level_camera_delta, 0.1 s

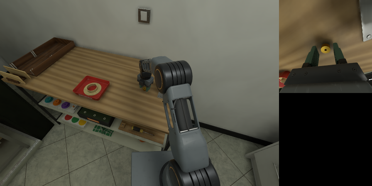R 38 631 583, 0 100 2, 78 2 -62, 44. Base. Head -2 50. Camera 661, 0 77 64, 100 0 0

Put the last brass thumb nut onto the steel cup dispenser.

R500504499500500500500 B500500500 E501500
